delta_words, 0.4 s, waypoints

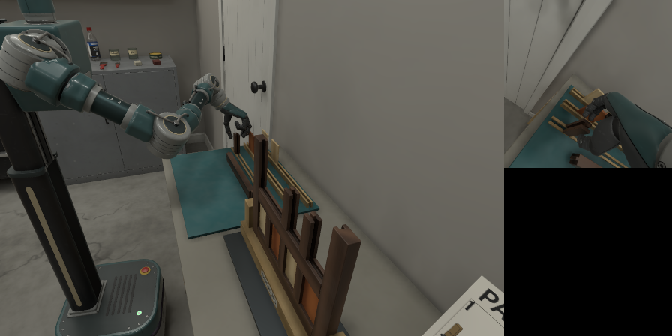R -52 475 1068, 3 100 -9, 94 0 33, 34, tips 15 22 125, 24 71 126, 6 71 126, -10 40 66, -22 39 59. Base. Camera 571, 1 51 86, 100 -1 0

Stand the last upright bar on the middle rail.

R left 1 down 10 tipaway 0 open 1t500500500i500499500m500500500r500500500l500500500 B500500500
